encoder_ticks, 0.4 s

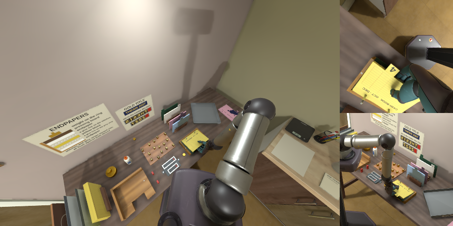R joints 20 71 8 113 139 14 -27, 443 14 66, 52 64 -57, -36 -43 -82, 15, tips 15 32 125, 21 63 125, 4 62 125, -13 62 122, -28 64 109. Torso joints 896. Base. Camera 16 172 974, 60 14 -79, 22 -97 0
2274,2858,2142,3334,3628,2213,1741,15,15,32,125,21,63,125,4,62,125,-13,62,122,-28,64,109,896,0,0,2048

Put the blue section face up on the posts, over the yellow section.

2340,2859,2117,3368,3593,2239,1698,14,15,31,125,21,61,125,4,62,125,-13,62,121,-28,63,109,896,0,0,2048
